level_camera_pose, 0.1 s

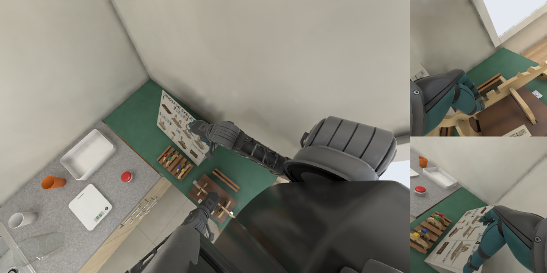R -24 640 206, 0 100 0, -77 0 64, 96, tips 15 -12 123, 21 106 124, 4 106 125, -13 107 122. L 42 841 -76, 3 100 3, -62 5 -78, 0, tips 15 -38 124, 16 -57 126, 7 -46 62, -10 -43 56. Base. Camera 977, 0 95 31, 100 0 0
R494660302500600500423500564096t500500500i500500500m500500500r500500500 L511710231503600503438505422000t500500500i500500500m500500500r500500500 B500500500

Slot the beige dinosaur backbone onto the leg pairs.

L511712231t501492497i501509497r500501501
